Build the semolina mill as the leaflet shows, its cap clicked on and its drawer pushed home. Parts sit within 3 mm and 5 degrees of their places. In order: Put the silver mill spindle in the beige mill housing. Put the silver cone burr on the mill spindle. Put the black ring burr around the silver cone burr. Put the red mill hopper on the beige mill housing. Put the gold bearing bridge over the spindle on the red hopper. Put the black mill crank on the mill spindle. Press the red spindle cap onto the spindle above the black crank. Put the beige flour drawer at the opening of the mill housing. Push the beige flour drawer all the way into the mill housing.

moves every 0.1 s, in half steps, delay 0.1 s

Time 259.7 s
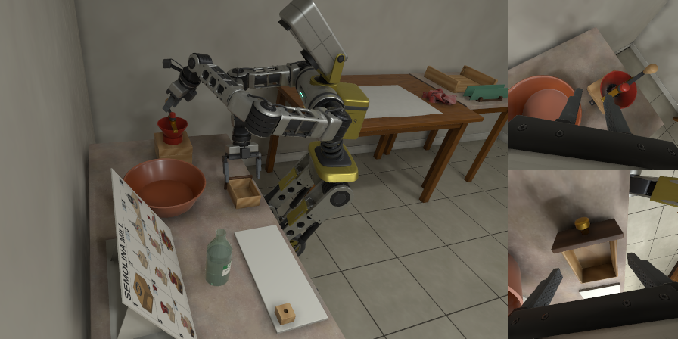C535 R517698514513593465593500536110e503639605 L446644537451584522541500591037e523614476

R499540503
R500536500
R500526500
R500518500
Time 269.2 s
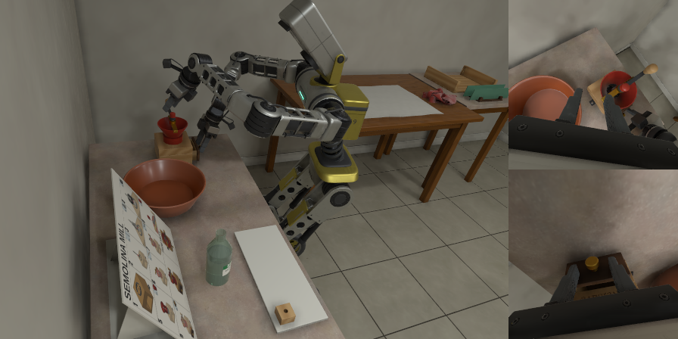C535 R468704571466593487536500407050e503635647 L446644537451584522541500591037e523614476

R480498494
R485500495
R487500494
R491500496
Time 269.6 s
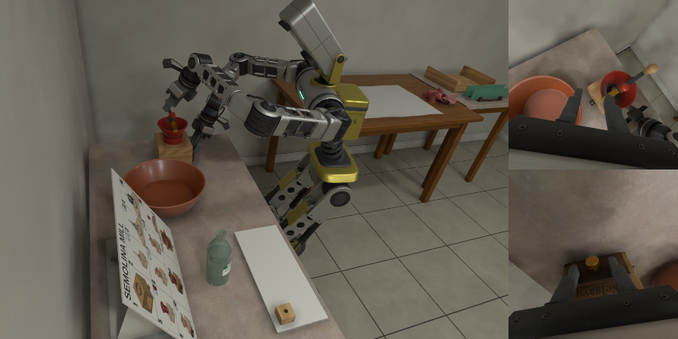C535 R465704569466593487536500407050e502636644 L446644537451584522541500591037e523614476

hold
hold
R501494502
R514488508499500503540
R534480514499500503540e507480526
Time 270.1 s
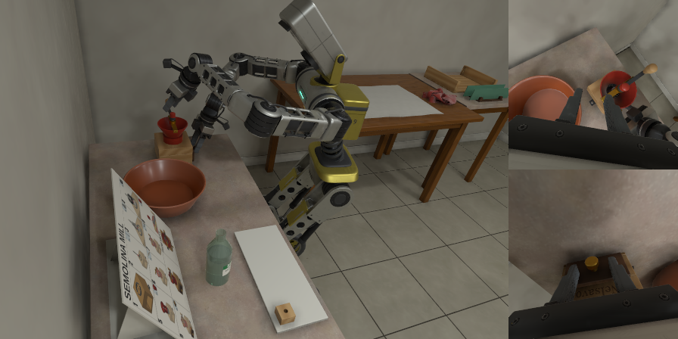C535 R465703569466593487536500407050e502636644 L446644537451584522541500591037e523614476

R548466518498500501540
R552444520500500500519
R549422519
R543412516
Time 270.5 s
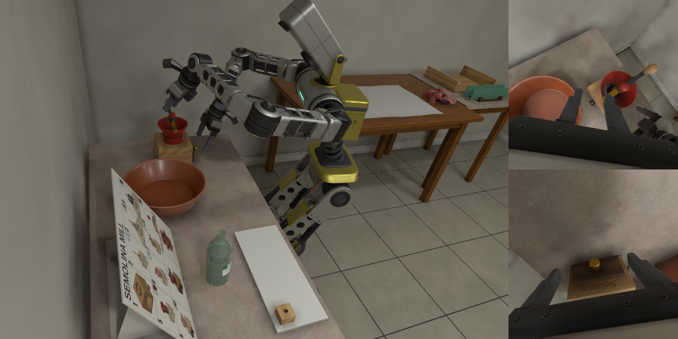C535 R474696573465593486536500407110e504630650 L446644537451584522541500591037e523614476

R536412513
R531424512
R524440509
R518458506e507472508
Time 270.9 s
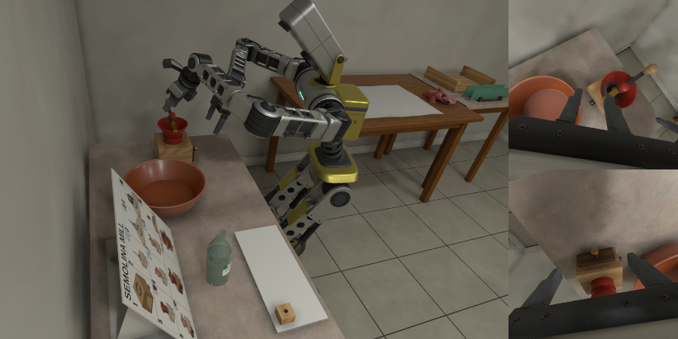C535 R482677576465593486536500407110e507622655 L446644537451584522541500591037e523614476

R511474503
R505488501
hold
hold
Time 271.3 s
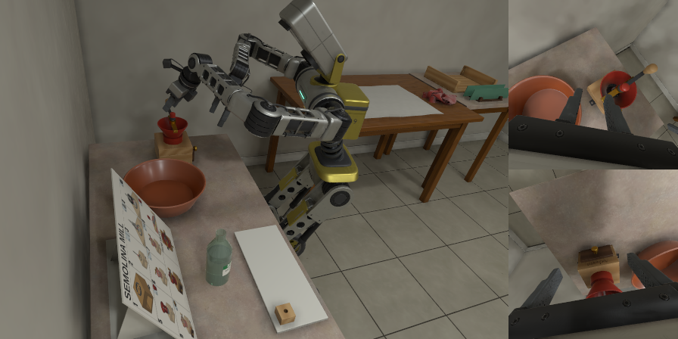C535 R484671577465593487536500407110e508618656 L446644537451584522541500591037e523614476

hold
hold
hold
hold
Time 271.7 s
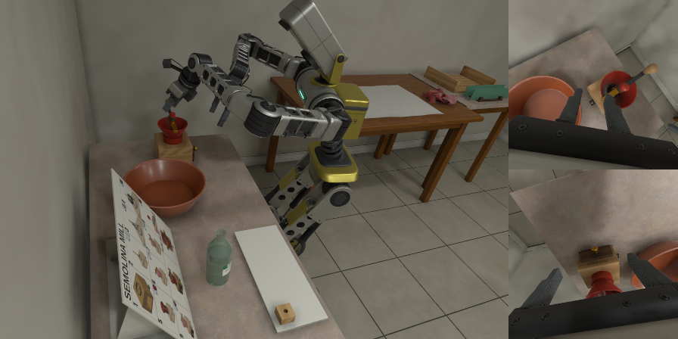C535 R484671577465593487536500407110e508618656 L446644537451584522541500591037e523614476

hold
hold
hold
hold
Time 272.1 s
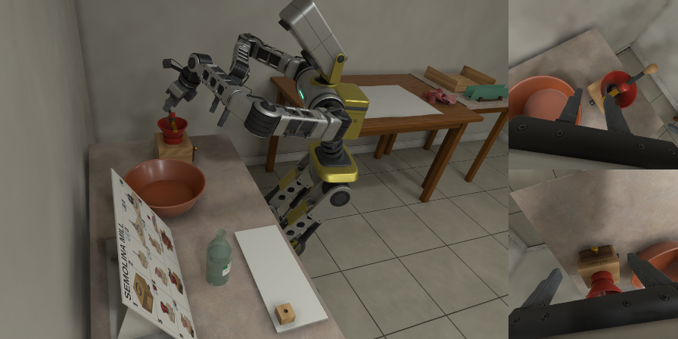C535 R484671577465593487536500407110e508618656 L446644537451584522541500591037e523614476

done
